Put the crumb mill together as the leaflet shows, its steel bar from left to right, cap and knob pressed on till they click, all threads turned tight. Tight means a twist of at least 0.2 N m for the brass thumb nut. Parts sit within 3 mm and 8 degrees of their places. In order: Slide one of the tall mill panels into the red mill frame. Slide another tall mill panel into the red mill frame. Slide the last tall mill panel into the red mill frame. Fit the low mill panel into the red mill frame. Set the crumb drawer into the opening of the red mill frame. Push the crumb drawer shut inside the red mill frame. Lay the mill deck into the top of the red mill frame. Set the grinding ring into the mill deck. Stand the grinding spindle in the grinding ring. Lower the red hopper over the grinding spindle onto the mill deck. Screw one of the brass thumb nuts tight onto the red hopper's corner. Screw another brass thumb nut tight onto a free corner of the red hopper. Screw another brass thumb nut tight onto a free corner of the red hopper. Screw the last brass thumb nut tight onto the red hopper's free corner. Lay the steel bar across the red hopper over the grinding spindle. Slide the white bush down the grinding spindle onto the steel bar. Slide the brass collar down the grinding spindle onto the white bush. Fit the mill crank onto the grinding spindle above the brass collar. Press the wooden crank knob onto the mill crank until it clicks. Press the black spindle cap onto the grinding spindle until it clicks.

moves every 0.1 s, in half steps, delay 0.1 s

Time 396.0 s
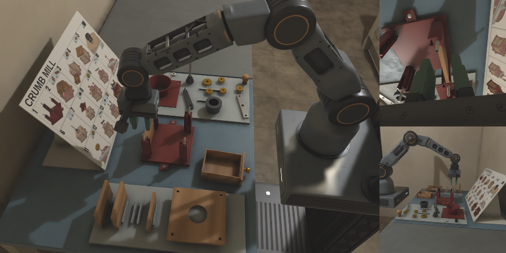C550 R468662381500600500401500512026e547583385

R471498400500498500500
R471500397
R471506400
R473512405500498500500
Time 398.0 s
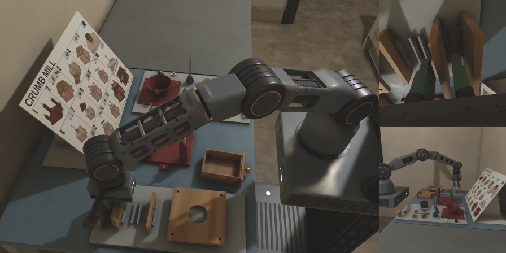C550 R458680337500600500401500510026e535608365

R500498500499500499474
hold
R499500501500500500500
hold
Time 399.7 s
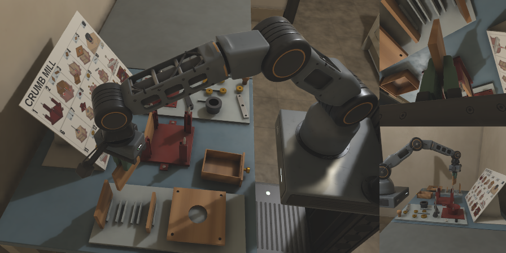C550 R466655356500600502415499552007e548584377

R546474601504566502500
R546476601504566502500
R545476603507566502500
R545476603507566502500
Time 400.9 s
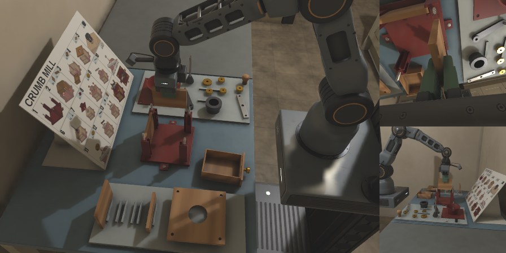C550 R488656407502599510512490599007e564570394

hold
hold
hold
R499504501
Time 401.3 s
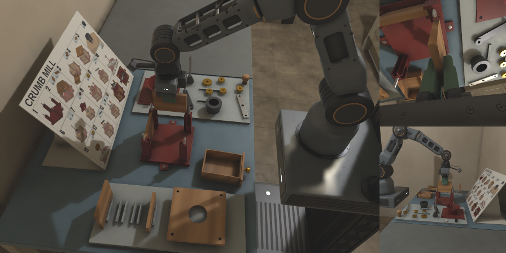C550 R489658407502599510513490599007e564571394

R497510500
R497510497
R499506493499498501500
R501508501489498502500
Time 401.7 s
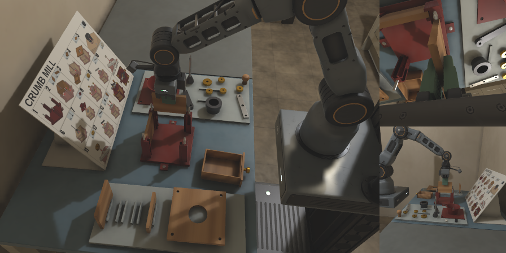C550 R488660407501599510512490599007e563571394

R501508510479500503500
R499506511483500502500
hold
hold
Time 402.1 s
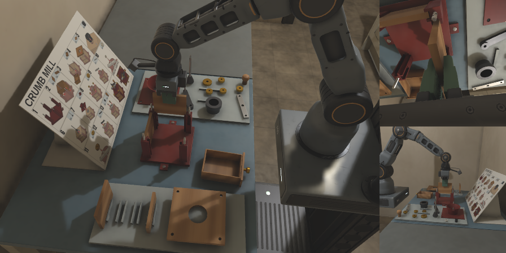C550 R488661408500600499512501599007e563571397

hold
R500518500500500500500
R500540500
R500564500
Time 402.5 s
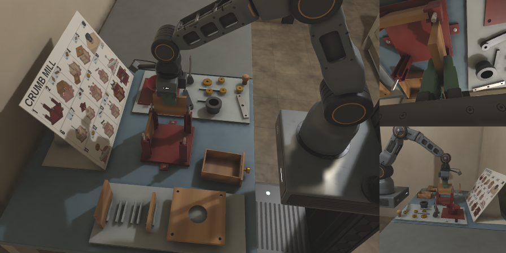C550 R488665408500600500512500599007e561572397

R499574501
R497566500
R497548500500500500519
R497524500
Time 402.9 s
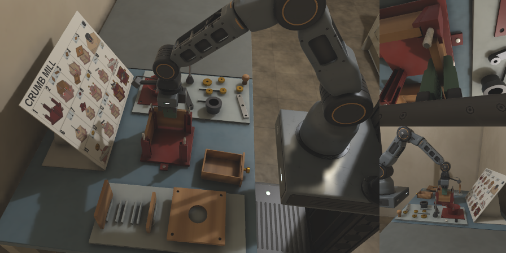C550 R488678408500600500512500599007e555577398

R499508501
R500502500
hold
hold
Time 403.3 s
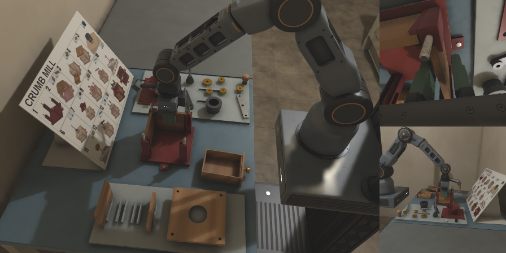C550 R488680408500600500512500599026e554577398

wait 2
R500480500
R499460499
R496436493499494501500
R488424481499484501500
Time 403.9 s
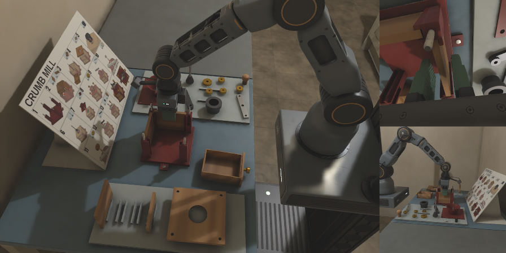C550 R488674408500600500512500599026e558574397

R470436455497464500500
R452460430496446501500
R442484415494436503500
R440498411493432504500
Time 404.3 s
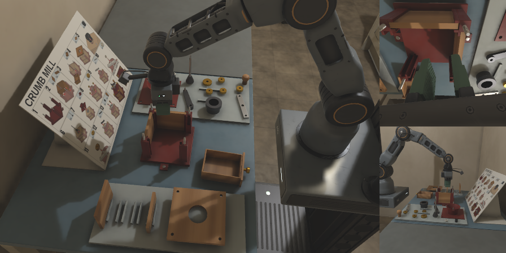C550 R480662397500600497481503598026e556575392

R440502411493432504500
R440504411491432505500
R442504412493432507500
R440502414494432508500
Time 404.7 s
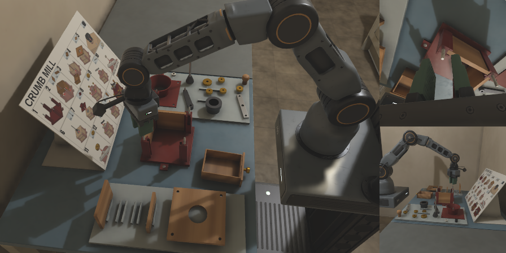C550 R468662377500600491435507576026e546584386

R439502412492432510500
R439504412492434510500
R443508417494438511500
R450514427494444511500
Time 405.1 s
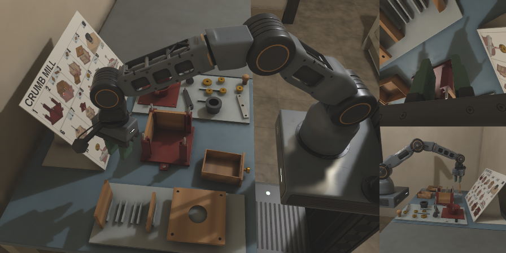C550 R455663358499599486406504535026e536598378

R467524452495460507500
R483528475498480504500
R492518491497494503500
R497506497499498501500
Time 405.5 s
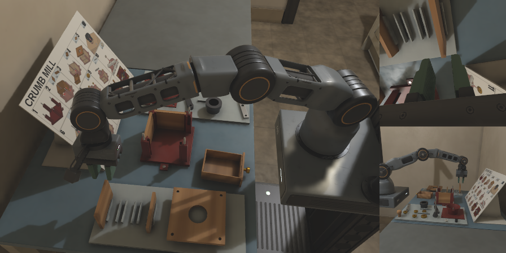C550 R449668349499598483401500510026e532608375

hold
hold
R499506482
R496514460
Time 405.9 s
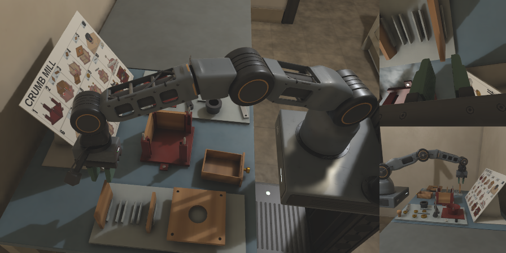C550 R449668349498598483400500510026e532609374

R494532446
R495544447
R497548467
R499540487
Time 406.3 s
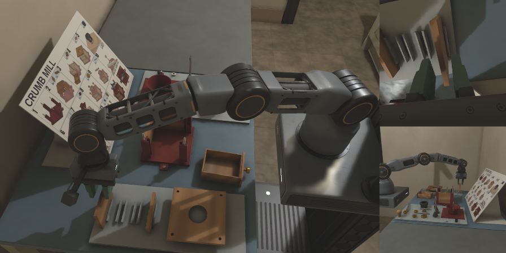C550 R448676338499599483400500510026e530618369

R499522499
R500508500
hold
R501500501500500500474
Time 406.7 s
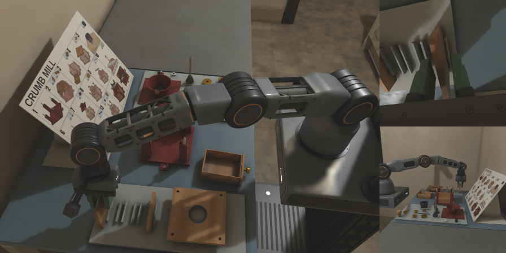C550 R448680337499599483400500510026e529619369

hold
hold
hold
hold
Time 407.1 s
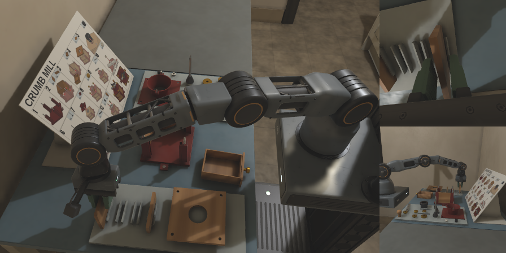C550 R448680337499599483400500510013e530619369

hold
hold
hold
R500480500
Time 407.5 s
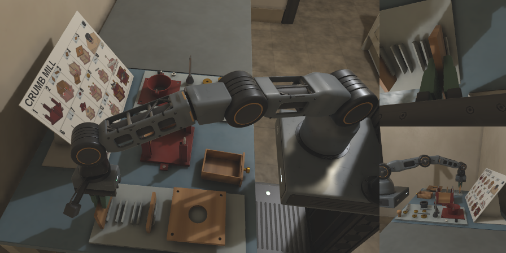C550 R448680337499599483400500510007e530619369

R501462504500504500500
R516446521500522500500
R532442538500540497500
R547446555500556497500
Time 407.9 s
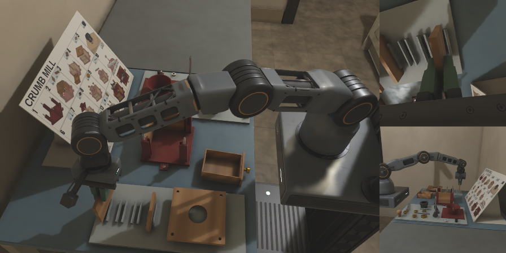C550 R452668343496599483405501531007e534606372

R555458563502566496500
R559464568500570494500
R559464568499570496500
R556464568497570497500
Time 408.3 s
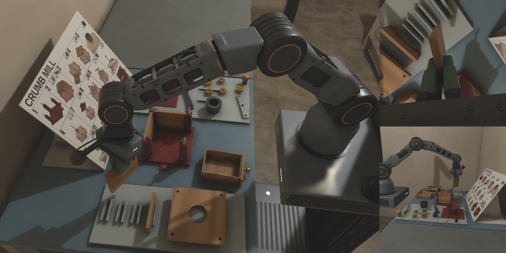C550 R463661356491599486428503570007e547585379

R558464566497570497500
R558464566497572497500
R556464568496572498500
R555468566494568500500
